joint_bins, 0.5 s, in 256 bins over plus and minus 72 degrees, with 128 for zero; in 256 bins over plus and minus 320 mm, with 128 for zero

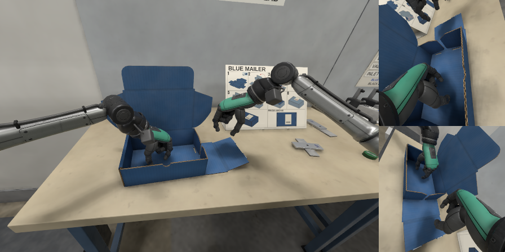R joints 87 54 -51 92 93 -77 -24, 600 -211 113, 4 1 -100, 55 84 3, 20, tips 14 22 124, 15 71 125, 6 43 73, -10 41 65, -22 40 57. L joints 106 33 -89 92 88 -59 2, 581 9 20, -5 8 -100, -54 84 9, 25, tips 15 -18 125, 15 -73 125, 6 -43 74, -10 -40 66, -21 -39 60. Torso joints 126. Base. Camera 221 -15 378, 83 -16 -53, -16 -99 5

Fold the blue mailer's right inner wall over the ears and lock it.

108 149 132 125 140 145 163 53 128 128 128 128 128 128 128 128 128 128 128 129 128 128 129 128 128 128 128 128 128 128 87 128 128 128 128 127 128 128 128 128 128 128 128 128 128 128 128 128 128 128
